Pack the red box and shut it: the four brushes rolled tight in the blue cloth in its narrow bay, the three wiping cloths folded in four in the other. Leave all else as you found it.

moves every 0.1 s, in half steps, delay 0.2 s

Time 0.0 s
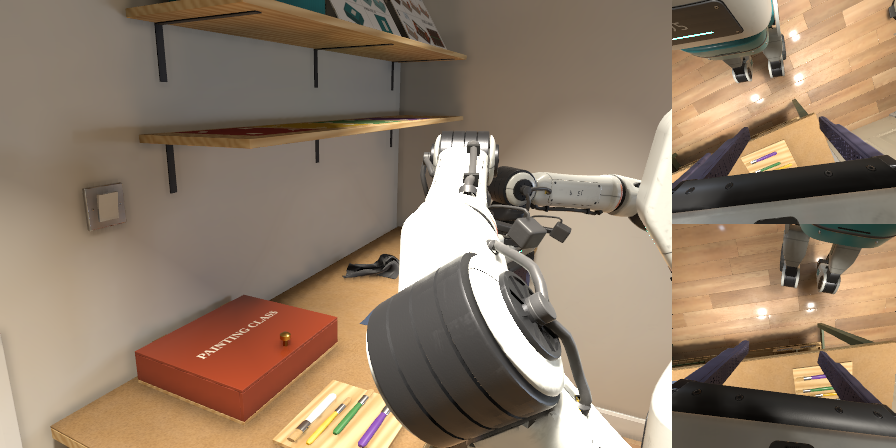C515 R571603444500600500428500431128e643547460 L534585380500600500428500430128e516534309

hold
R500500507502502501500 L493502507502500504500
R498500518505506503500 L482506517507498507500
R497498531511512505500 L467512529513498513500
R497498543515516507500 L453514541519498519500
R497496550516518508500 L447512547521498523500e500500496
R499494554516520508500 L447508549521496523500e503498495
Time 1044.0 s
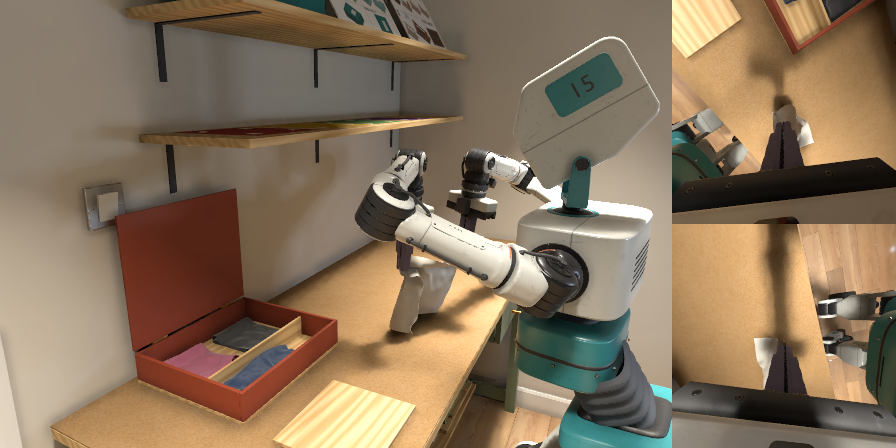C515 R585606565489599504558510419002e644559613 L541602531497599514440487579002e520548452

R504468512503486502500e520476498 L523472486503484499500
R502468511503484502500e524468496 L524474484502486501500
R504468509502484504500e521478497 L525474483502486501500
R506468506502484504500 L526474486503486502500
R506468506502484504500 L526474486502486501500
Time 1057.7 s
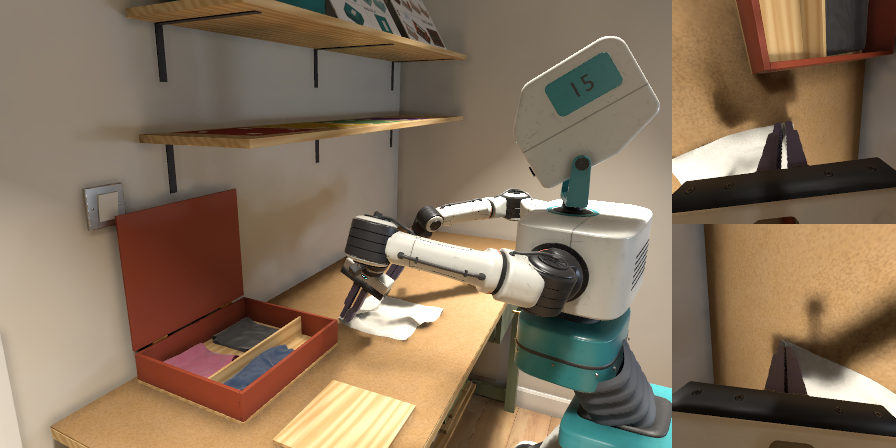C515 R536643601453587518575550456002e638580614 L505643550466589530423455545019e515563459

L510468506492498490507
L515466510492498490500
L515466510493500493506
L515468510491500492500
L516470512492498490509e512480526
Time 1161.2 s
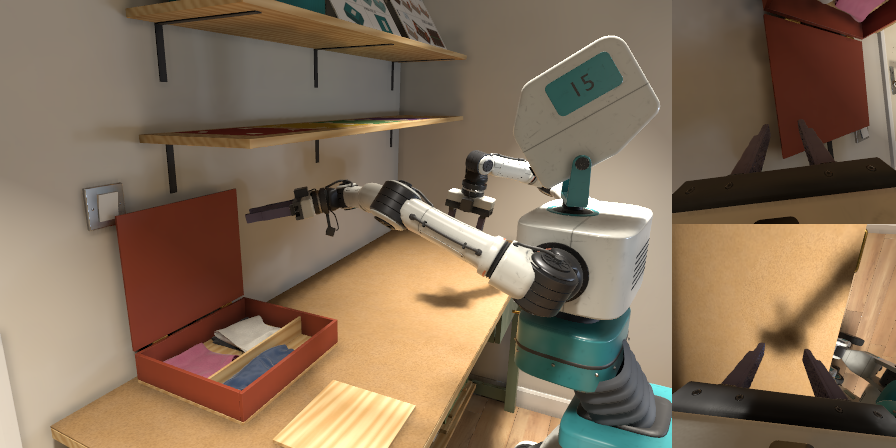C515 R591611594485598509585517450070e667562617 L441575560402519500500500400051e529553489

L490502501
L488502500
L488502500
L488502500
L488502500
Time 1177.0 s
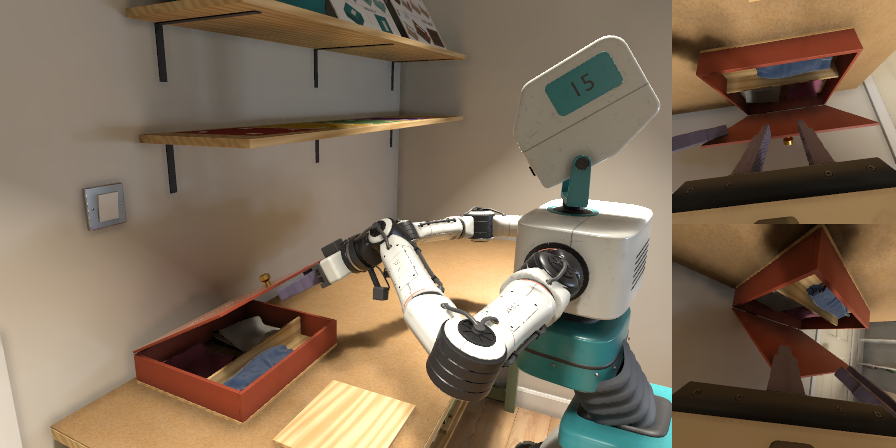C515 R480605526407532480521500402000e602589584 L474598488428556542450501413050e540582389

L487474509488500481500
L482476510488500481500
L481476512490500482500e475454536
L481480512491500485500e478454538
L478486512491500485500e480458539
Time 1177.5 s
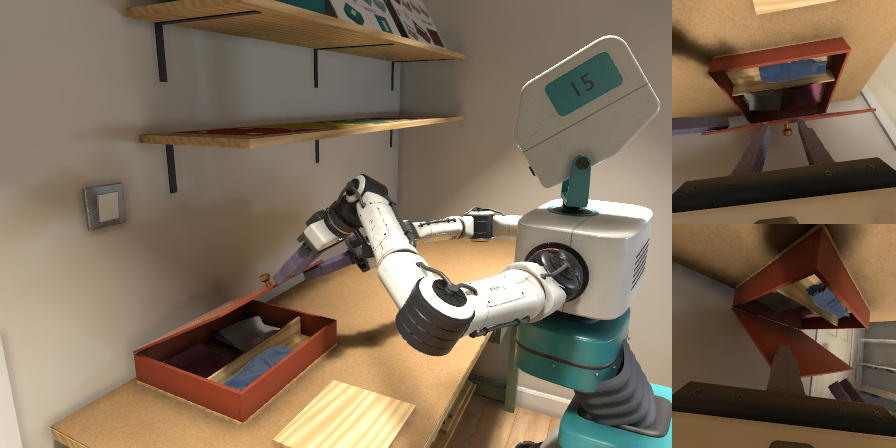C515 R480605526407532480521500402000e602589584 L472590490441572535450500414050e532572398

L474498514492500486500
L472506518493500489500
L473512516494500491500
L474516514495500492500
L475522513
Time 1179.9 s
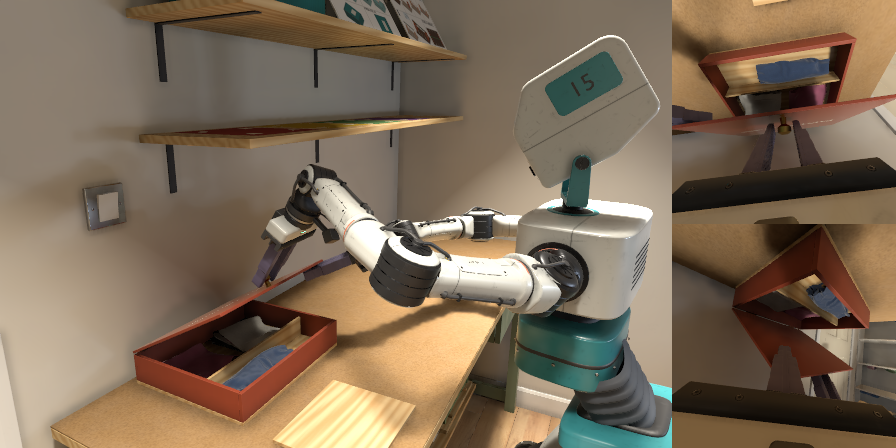C515 R480605526407532480521500402000e602589584 L459596496453584527450500413033e524561414

L500500500500500500494
hold
L501500503500500500494
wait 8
R509500501
R519500500
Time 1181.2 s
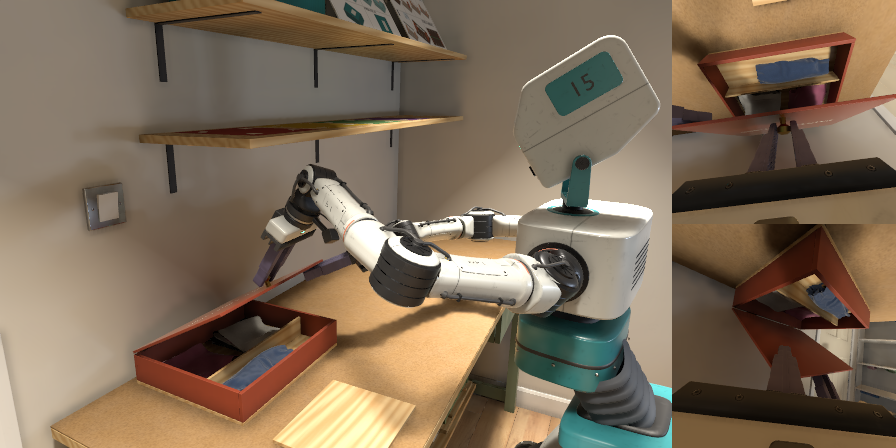C515 R480605527407532481521500402000e602589584 L459596496453584527450500413023e524561414

R528500504
R536494506
R539490510
R539488510
R538488507
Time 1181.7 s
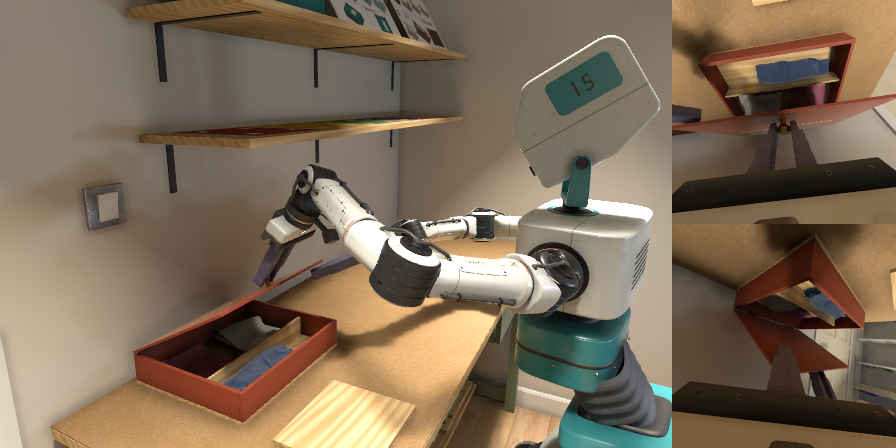C515 R485604527407532481520500402000e605590588 L459596496453584527450500413023e524561414

R538486507
R539486510
R539486510e522486526
R538486507
R538488507
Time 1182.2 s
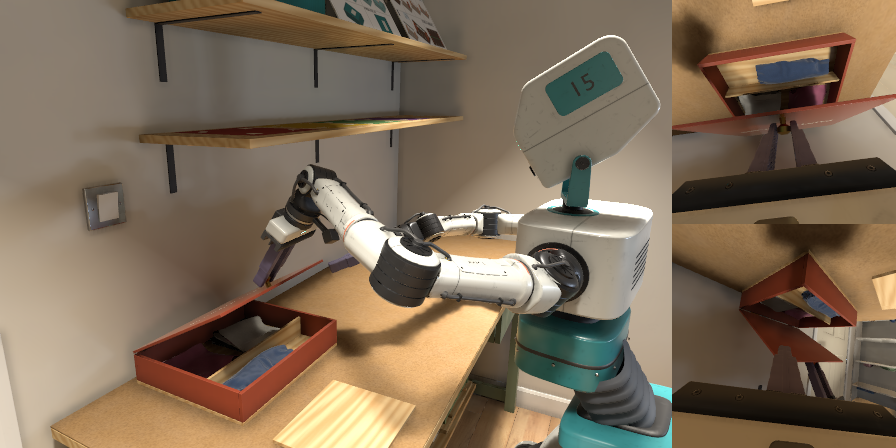C515 R496600529407532481520500402000e611590595 L459596496453584527450500413023e524561414

R531490508
R520494506
R509496501
hold
hold
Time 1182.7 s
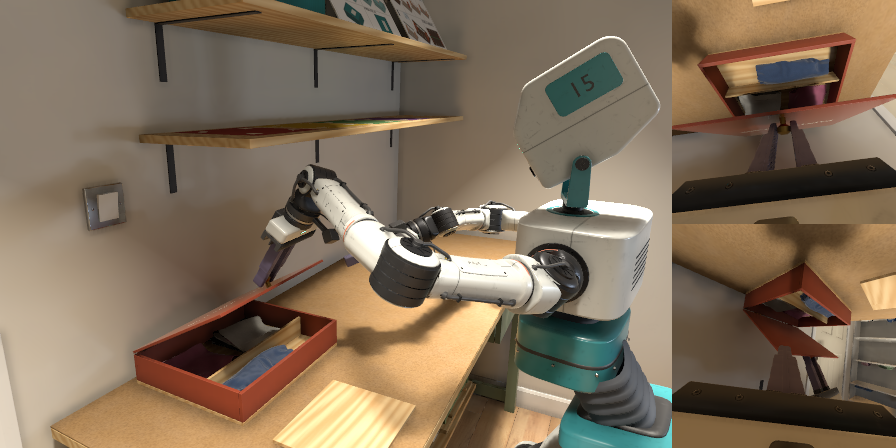C515 R505597531407532481521500402000e616588600 L459596496453584527450500413023e524561414

hold
R505500503 L502500501
R510500506501502498507 L503502502501500503500
R517500511 L504506500502502504500
R520498513500502496509 L506508502504502505500
R520500513500504496500 L506508502503502507500
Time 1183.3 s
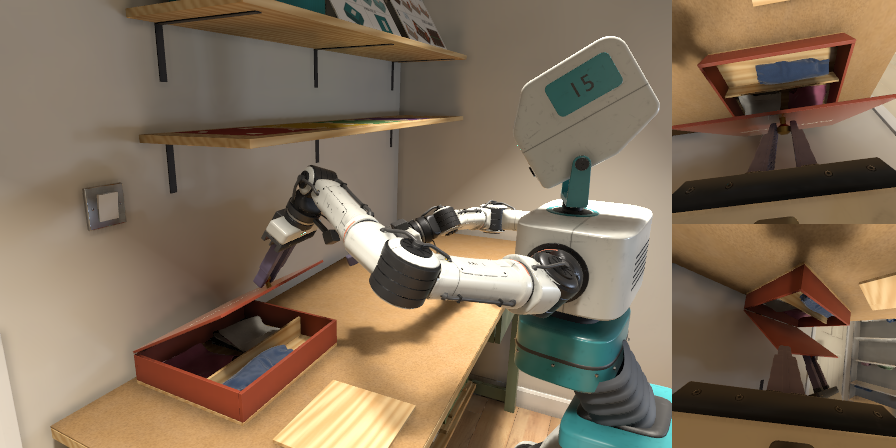C515 R506597532407533481520500402000e617587601 L459596496452584527450500413023e524562413

R520500513500504496511 L506508502
R521502511 L506510502502502504500
R522500514501502498503 L507510500504502505500
R520500513502504497500 L506510502504502505500
R520500513500504496503 L506510502502500504500
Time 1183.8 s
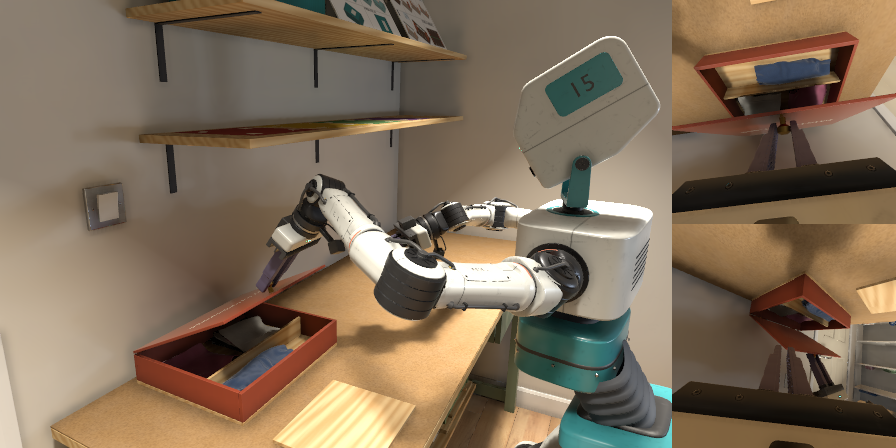C515 R512597535408536483518500402011e620586604 L460599495449581529450500413023e525565409

R520500513 L506510502502500504500
R522500514499502497503 L506510502504502505500
R522500514500504496500 L504510500504502505500
R520500513500504496504e514484511 L504510500502502504500
R520500513e514486509 L504510500502502504500e507504488
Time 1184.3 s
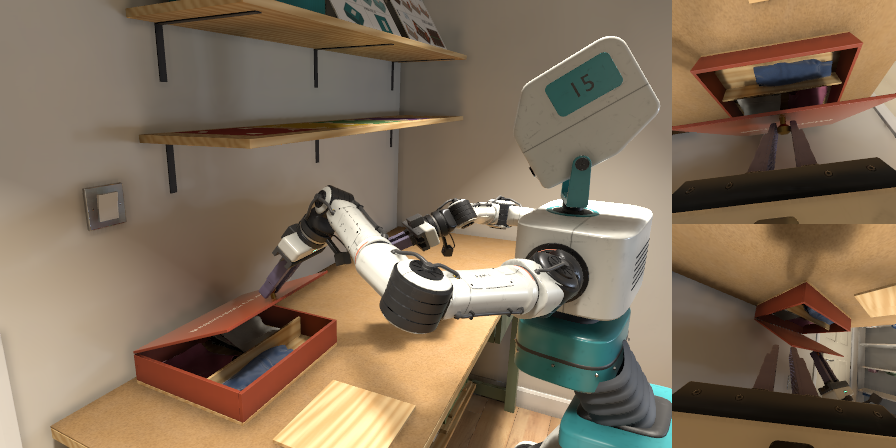C515 R518597538409538486515500401020e624585607 L462602494445577531450500413023e527568406

R520500513500502496503 L504510500502500504500
R520500513500504496500 L504510500504500505500
R521500511502504497503 L504512500504500505500
R520500513502502497500 L504510500504502505500
R519500515499502497503 L503510502502502504500
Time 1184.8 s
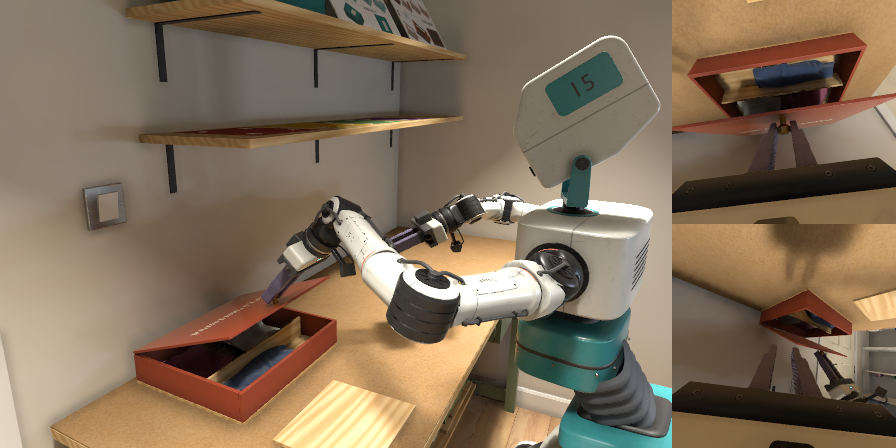C515 R524597542410542489512500401027e628582609 L463605494442574533450500413023e529570402

R522500514499502497500 L503510502502500504500
R522502514500504496503 L504510500502500504500
R520500513500504496500 L504510500504502505500
R520500513500502496503 L503510502504502505500
R521500511500502496500 L503510502
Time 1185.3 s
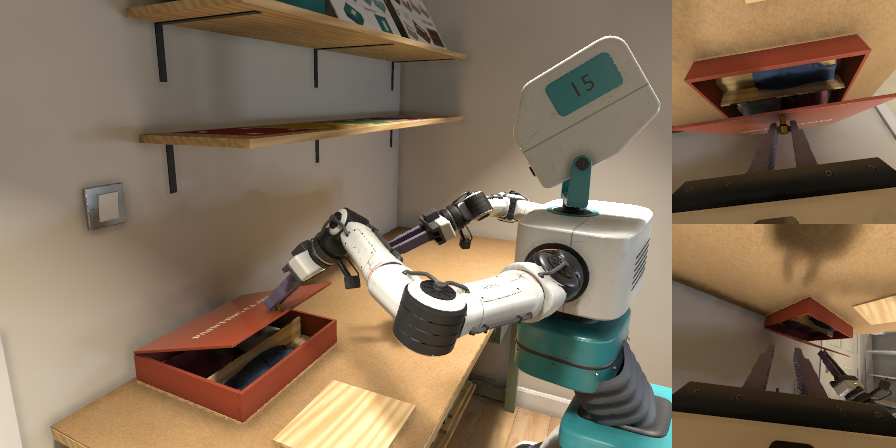C515 R530597545411544492509500400036e632581611 L464608493439571535450500413023e531573400

R520500513500504496506 L503510502502500504500
R519500515500504496500 L504512500504500505500
R521500516500504496506 L504512500504502505500
R520502517500506493500 L503510502502502504500
R520502517500506493505 L503510502502502504500
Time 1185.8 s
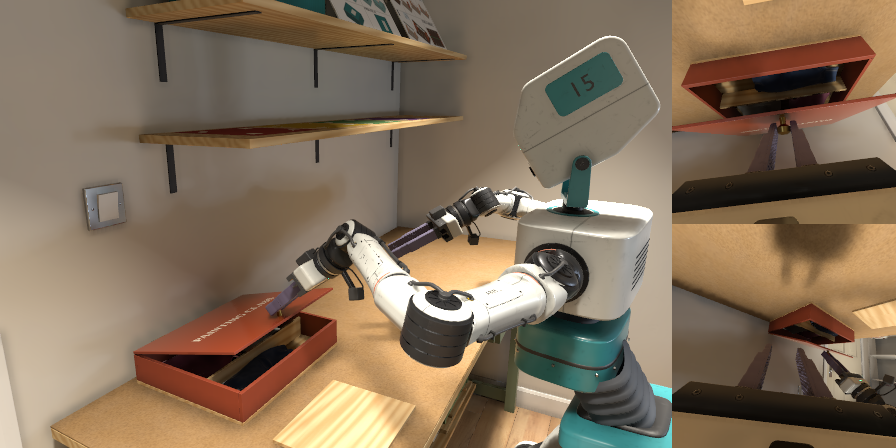C515 R535597548412548495506500400045e636580613 L465611492436567537450500413023e533576397

R520502517500504493500 L503510502504500505500
R520502517500506493506e512480503 L502510501504500505500
R518502516499506490500e511482505 L502510501502500504500
R520502517499506490506e513488506 L502510501502502504500
R519500519500506493500 L502512501502502504500
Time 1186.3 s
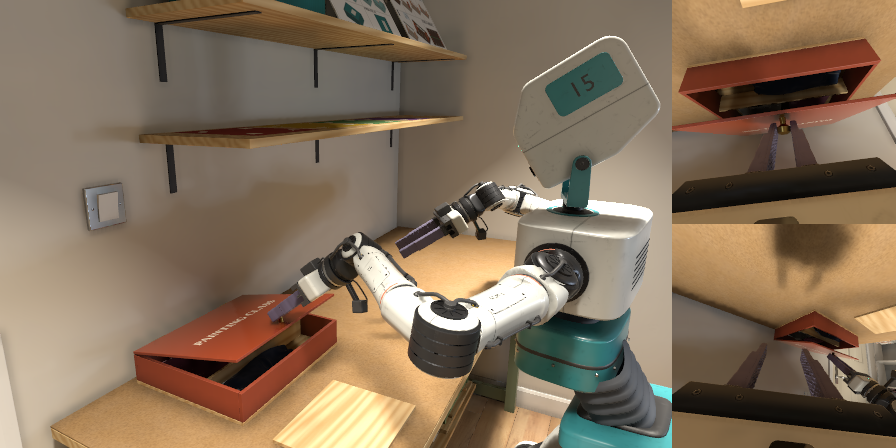C515 R541597553415553499501500400062e640576614 L466614492433563539450500413023e535578395

R518502516500504493506 L502512501504500505500
R518502516500504493500 L502512501504500505500
R520502517500506493506 L502510501502500504500
R520502517500506493500 L502510501502502504500
R520500517501506491505 L502510501502502504500
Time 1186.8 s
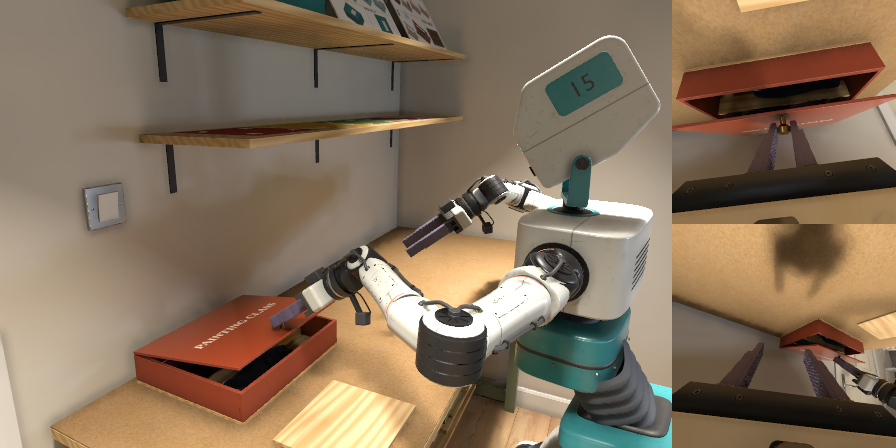C515 R546597557419559503496500400074e643574616 L467617492430559540450500413023e536580393

R520500517499506490500 L502510501502500504500
R519502519498506492506 L501510503504500505500
R520502517500504493500 L501510503504500505500
R520502517500504493506 L502510501502500504500
R520502517500506493500 L502512501502502504500
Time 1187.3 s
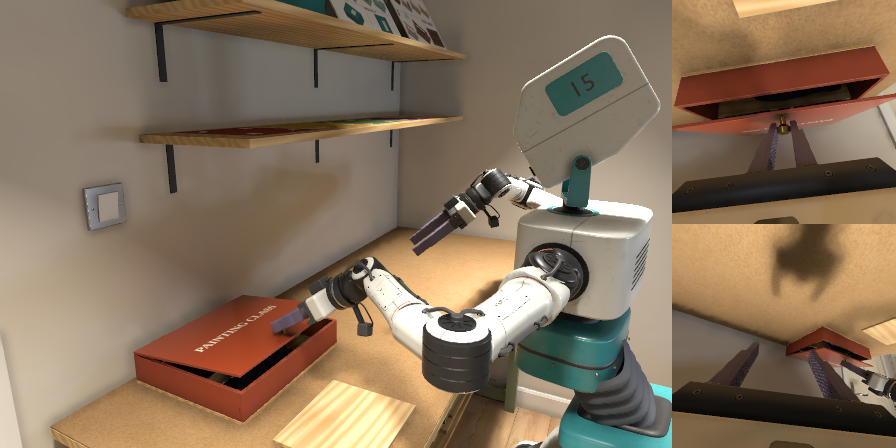C515 R552597562424565507491499400091e646572616 L467620491428555542450500414023e538581391

R518502516500506493503 L502512501502502504500
R515500514500504493500 L499508502502500504500
R510500511 L499504502501500503500
R506502506499502497500 L499502502
hold
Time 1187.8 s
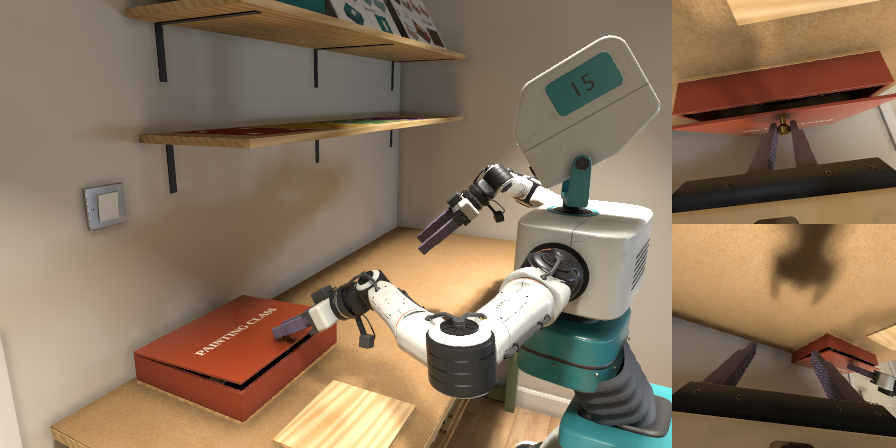C515 R557598566429570510487500401100e650570617 L468623491426552543450500414023e539582390

hold
hold
hold
L499500502
L499502502501500503500
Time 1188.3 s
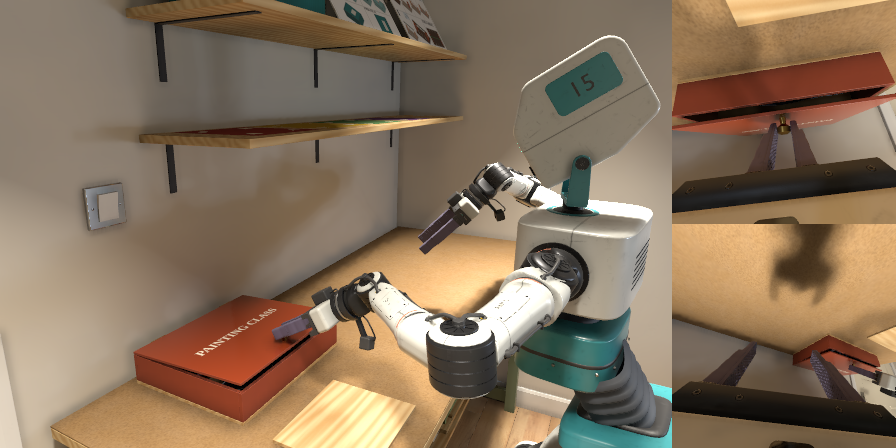C515 R558598567430571510486500401100e650570617 L468624491426551543450500414023e539582390

L499504502
L499504502
L499504502502500501500
L499504502
L499502502501500503500
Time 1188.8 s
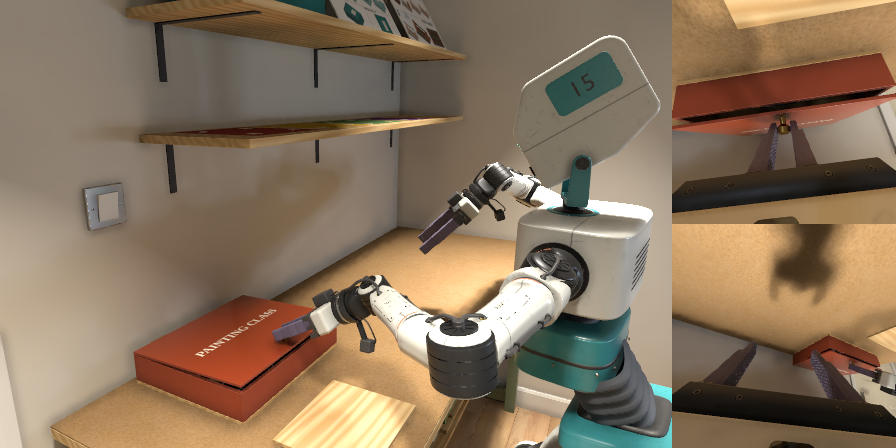C515 R558598567430571510486500401100e650570617 L468625491425550543450500414023e539583390

L499502502
L499504502501502503500
L499504502
L499504502
L500504500502500501500
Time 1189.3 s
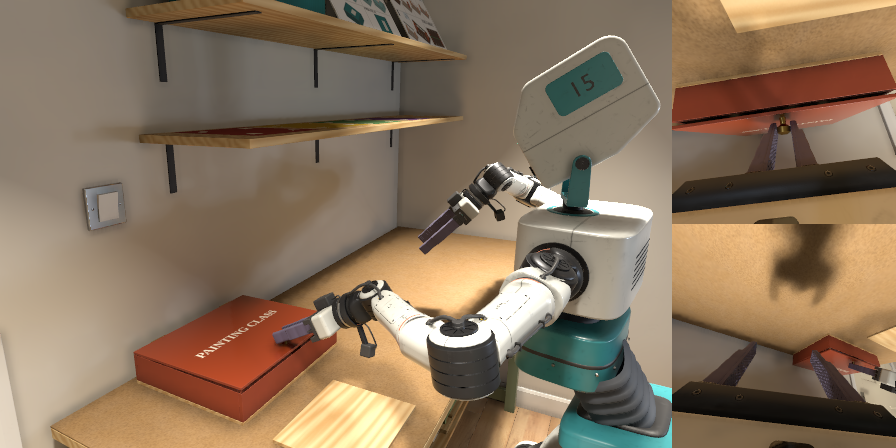C515 R558598567430571510486500401100e650570617 L468626491424548544450500414023e540583390

hold
L498504499501500503500
hold
L498502499
L498504499502500501500
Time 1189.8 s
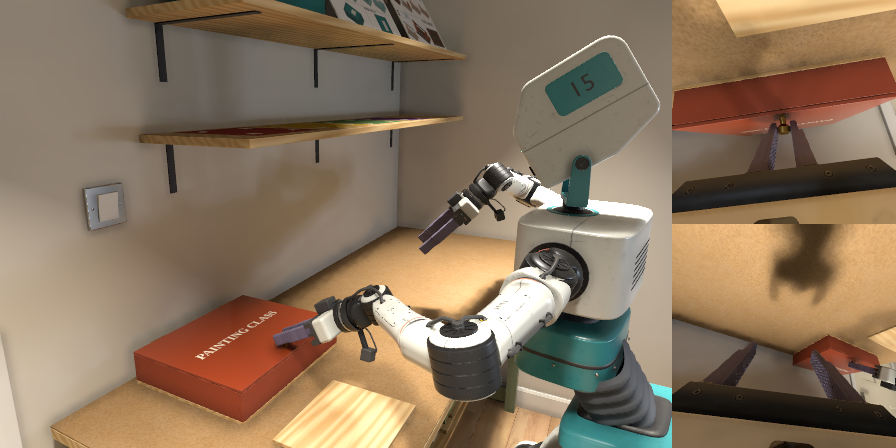C515 R558598567430571510486500401100e650570617 L468627491424546545449500414023e540583390

hold
hold
L498504499498500499521
hold
hold
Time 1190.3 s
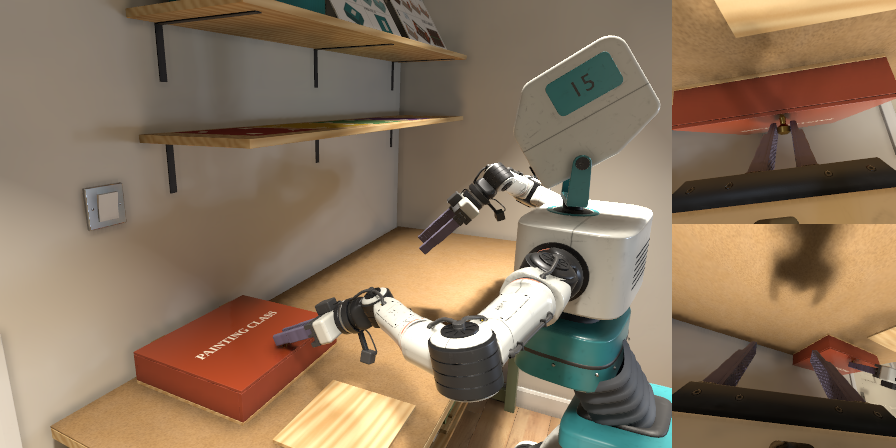C515 R558598567430571510486500401100e650570617 L468627491423546545449500414023e540583389

hold
hold
hold
L502500501
hold
hold
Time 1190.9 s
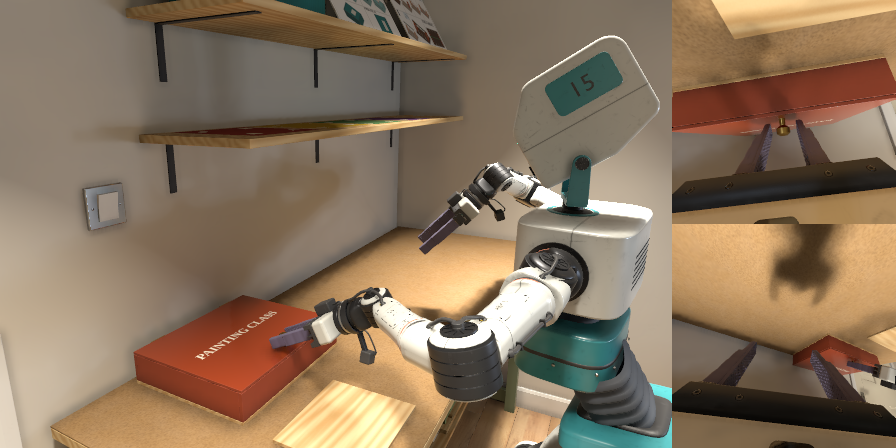C515 R558598567430571510486500401100e650570617 L468627491423546545449500414044e540583389

hold
hold
hold
hold
hold
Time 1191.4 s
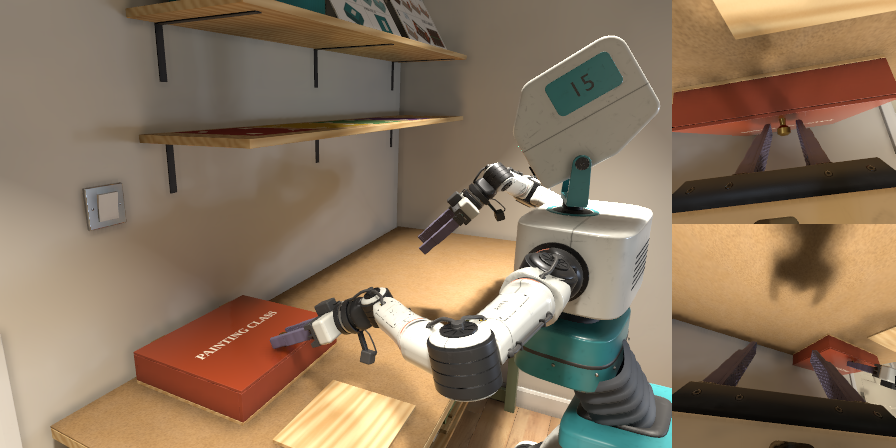C515 R558598567430571510486500401100e650570617 L468627491423546545449500414044e540583390

hold
hold
hold
hold
hold
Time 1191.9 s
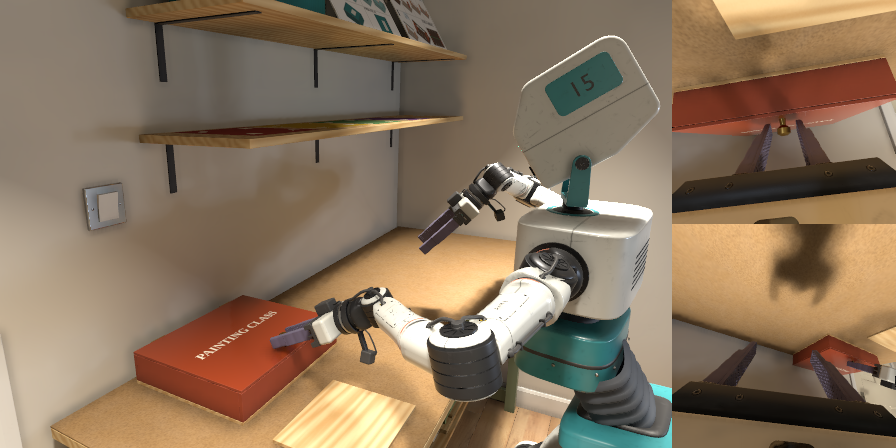C515 R558598567430571510486500401100e650570617 L468627491423546545449500414044e540583390

L504492498499500497508
L509484494499500494524
L515474491495498492500
L519468488493498489522
L523466491492500486500
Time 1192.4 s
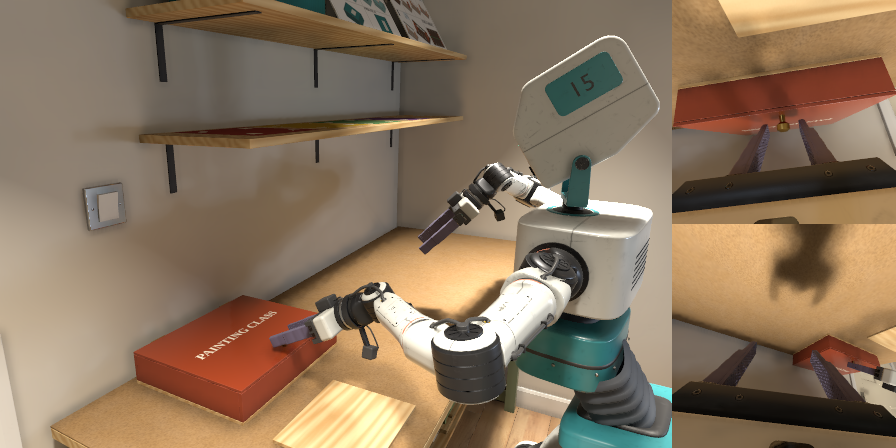C515 R558598567430571510486500401100e650570617 L469625490425548544449500414065e541583389

L524466492492500486508
L527466491492500486500
L527466491492500486507
L527466491491500485500
L526468493491500485504
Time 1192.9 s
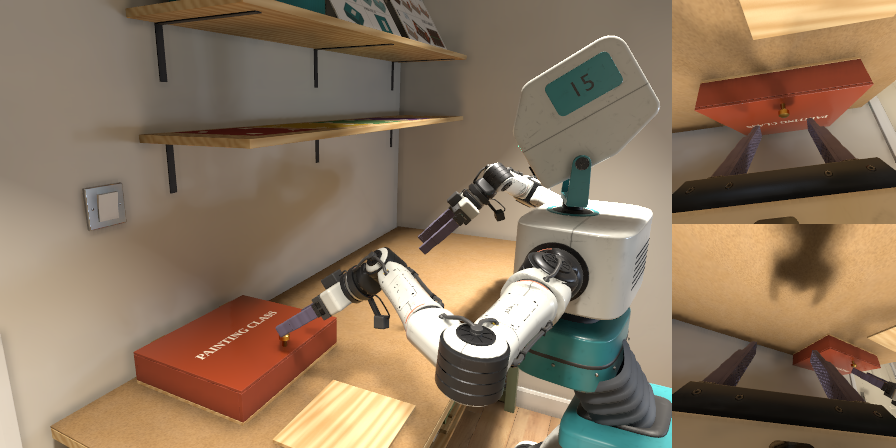C515 R558598567430571510486500401100e650570617 L476616487431561540450501413092e542583388

L526468493492500486500
L528468494492500486500
L529468495491500485500
L529468495491500485503
L529468495491500485500
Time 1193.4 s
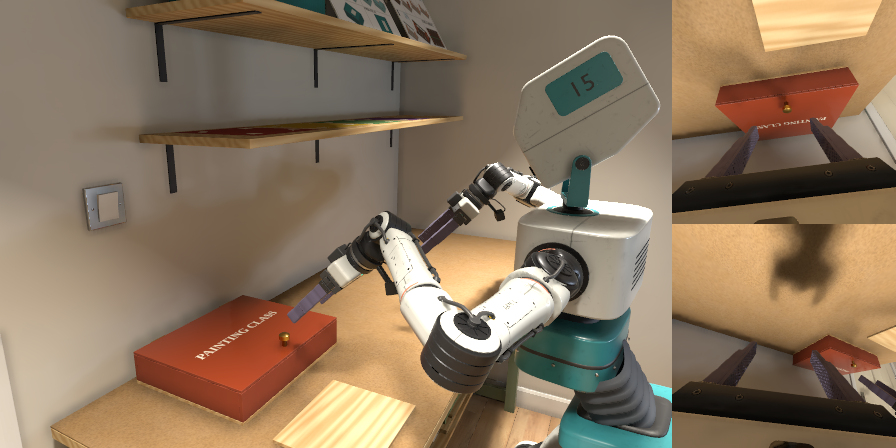C515 R558598567430571510486500401100e650570617 L484607485441572535450501413095e539580391

L529468495491500485500
L524474496491500487500
L518482497494500491500
L508490498
hold
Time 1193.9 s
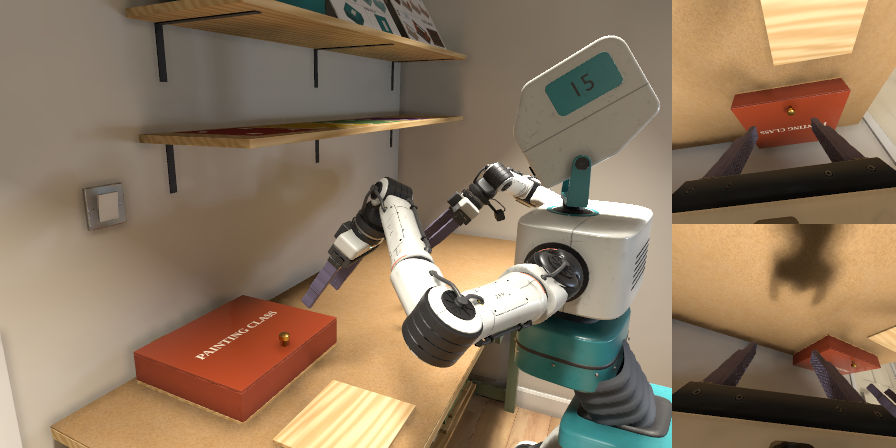C515 R558598567430571510486500401100e650570617 L491599484451582529450500414098e534574396

hold
hold
hold
hold
hold
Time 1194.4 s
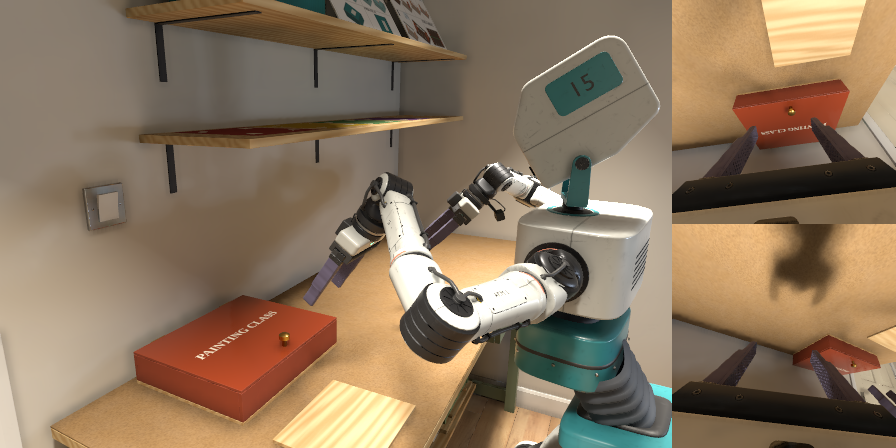C515 R558598567430571510486500401100e650570617 L492598484451583528450500414098e533573397

hold
hold
hold
hold
hold
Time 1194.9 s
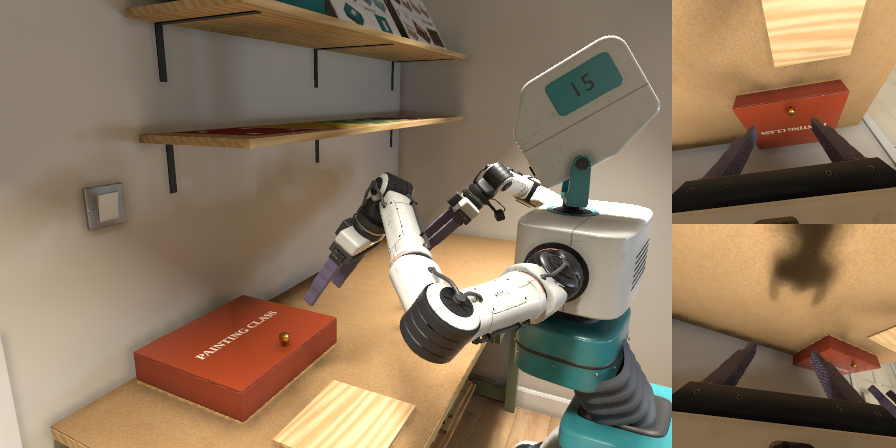C515 R558598567430571510486500401100e650570617 L492598484451583528450500414098e533573397

hold
hold
hold
hold
hold
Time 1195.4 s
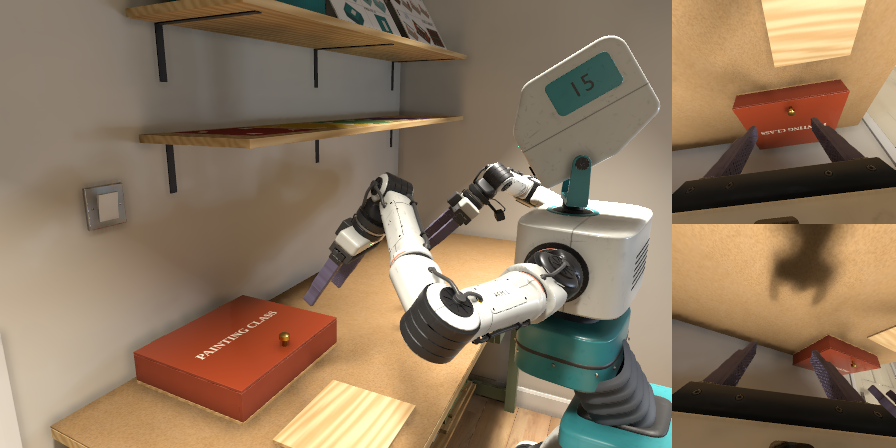C515 R558598567430571510486500401100e650570617 L492598484451583528450500414098e533573397

hold
hold
hold
hold
hold
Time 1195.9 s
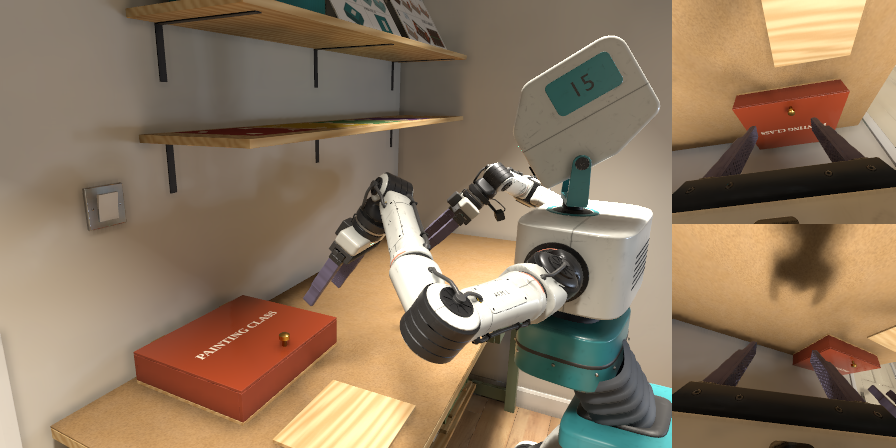C515 R558598567430571510486500401100e650570617 L492598484451583528450500414098e533573397

hold
hold
hold
hold
hold
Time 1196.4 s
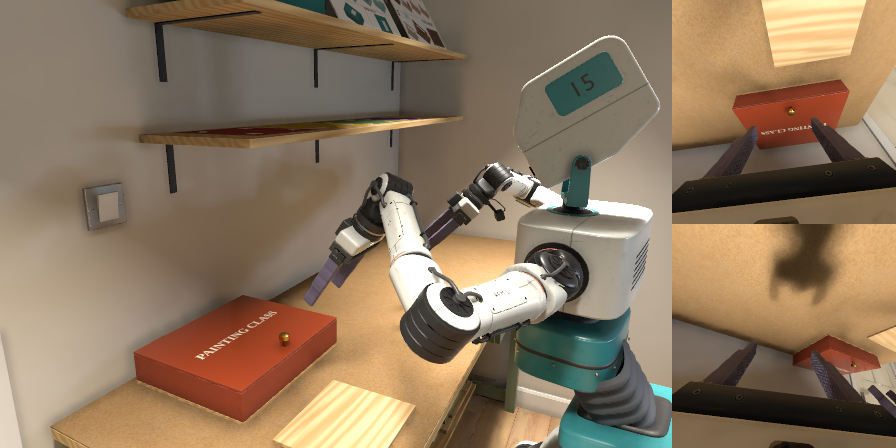C515 R558598567430571510486500401100e650570617 L492598484451583528450500414098e533573397

hold
hold
hold
hold
hold
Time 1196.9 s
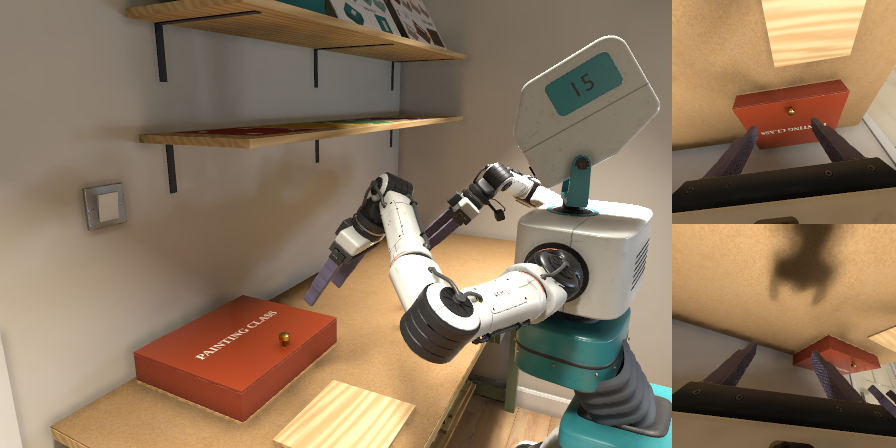C515 R558598567430571510486500401100e650570617 L492598484451583528450500414098e533573397

done
